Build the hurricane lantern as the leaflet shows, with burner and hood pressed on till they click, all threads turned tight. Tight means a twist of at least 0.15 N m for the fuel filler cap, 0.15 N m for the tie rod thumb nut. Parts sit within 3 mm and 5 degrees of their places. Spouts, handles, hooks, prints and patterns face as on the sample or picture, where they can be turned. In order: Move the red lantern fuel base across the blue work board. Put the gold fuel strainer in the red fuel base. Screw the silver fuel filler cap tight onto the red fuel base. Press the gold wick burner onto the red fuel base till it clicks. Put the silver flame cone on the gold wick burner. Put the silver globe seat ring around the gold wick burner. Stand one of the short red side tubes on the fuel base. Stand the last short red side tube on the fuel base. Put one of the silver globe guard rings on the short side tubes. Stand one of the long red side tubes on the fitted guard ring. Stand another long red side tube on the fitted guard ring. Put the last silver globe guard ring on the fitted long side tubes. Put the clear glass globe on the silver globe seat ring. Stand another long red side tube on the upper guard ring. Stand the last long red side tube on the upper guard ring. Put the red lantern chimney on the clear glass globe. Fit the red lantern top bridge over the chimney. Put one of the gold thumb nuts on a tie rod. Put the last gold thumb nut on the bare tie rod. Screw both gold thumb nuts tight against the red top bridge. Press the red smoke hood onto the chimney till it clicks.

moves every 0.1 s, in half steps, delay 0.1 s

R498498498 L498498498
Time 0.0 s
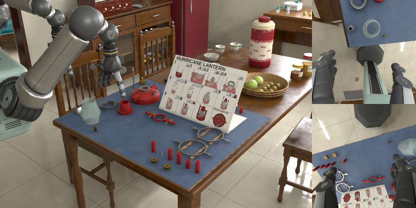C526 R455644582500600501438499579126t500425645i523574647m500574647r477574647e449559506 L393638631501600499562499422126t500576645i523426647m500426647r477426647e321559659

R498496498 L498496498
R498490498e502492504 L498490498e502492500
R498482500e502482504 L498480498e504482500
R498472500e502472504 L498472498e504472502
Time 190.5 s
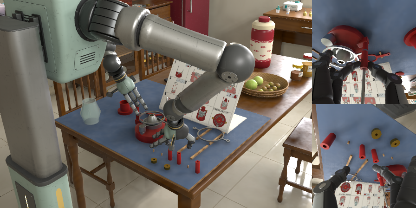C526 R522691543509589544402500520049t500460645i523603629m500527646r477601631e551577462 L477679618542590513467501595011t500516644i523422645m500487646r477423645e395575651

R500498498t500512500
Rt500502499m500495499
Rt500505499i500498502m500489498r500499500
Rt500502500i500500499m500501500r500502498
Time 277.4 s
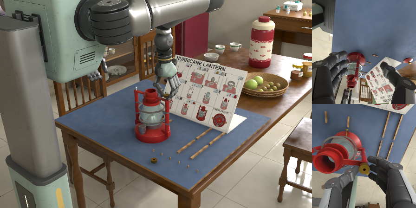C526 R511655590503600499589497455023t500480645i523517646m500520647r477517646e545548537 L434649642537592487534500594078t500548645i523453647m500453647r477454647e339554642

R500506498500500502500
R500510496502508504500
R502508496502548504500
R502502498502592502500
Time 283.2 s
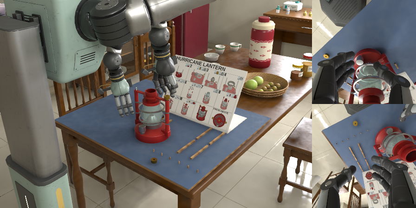C526 R513641565514598512436499577037t500472645i523526646m500526647r477526647e553535516 L470676587516599504480500598044t500532644i523470647m500470646r477471646e425572641

R531500467508424494500e530526391 L564542403498472510500
R539508475508426494500e526530377 L562542405496474510500
R542510479510426494500e517538366 L558540409496474510500
R542512483510428496500e505536368 L556538415496474508500
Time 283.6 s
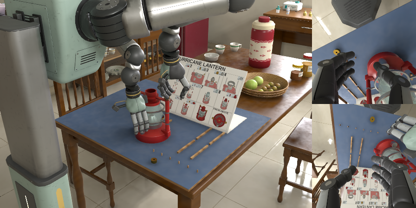C526 R520642560509597524408499538037t500472645i523526646m500526647r477526647e557540497 L483684569508600504463499593044t500532644i523470647m500470646r477471646e441581625

R542512485510430498500 L554536419496476506500
R542510487510430500500e486546394 L543532429496480506500
R544512485510430500500 L537528439496482506500
R540510487510438500500 L527526459498488502500
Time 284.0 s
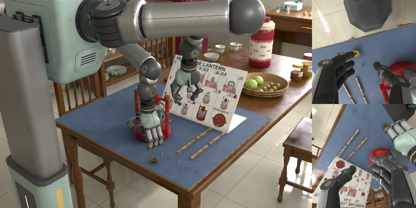C526 R531645556495595532401499486037t500472645i523526646m500526647r477526647e556549470 L494693551501600502447499585044t500532644i523470647m500470646r477471646e452590605

R530508491508448500500 L514526478498494500500
R520512494506464500500 L504518492
R510518498502478500500
R502514498500490500500
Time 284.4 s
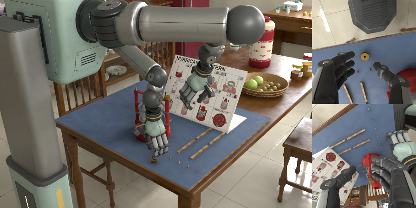C526 R537648554483593534411501454037t500472645i523526646m500526647r477526647e554552461 L498697547500600500443500582044t500532644i523470647m500470646r477471646e455594597

R498504498 L498498500
hold
hold
R498498500
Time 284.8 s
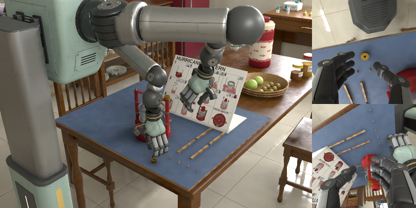C526 R537650554482593533413500451037t500472645i523526646m500526647r477526647e554553462 L498697547500600500444500583044t500532644i523470647m500470646r477471646e455594597

hold
R496498502
R494498504 L494500502
R494498504
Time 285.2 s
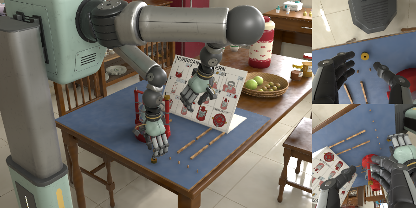C526 R537650554482593533413500451037t500472645i523526646m500526647r477526647e554553462 L498697547500600500444500583044t500532644i523470647m500470646r477471646e455594597

L496498502
hold
hold
L496514500
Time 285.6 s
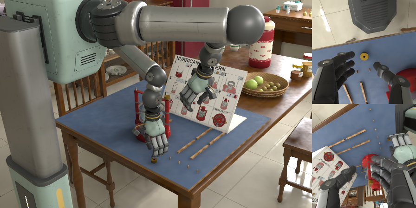C526 R537650554482593533413500451037t500472645i523526646m500526647r477526647e554553463 L497697547500600500444500583044t500532644i523470647m500470646r477471646e454594597

L496532500e490524486
L496538500e486534482
L496538500e488530482
L498532500e490524484
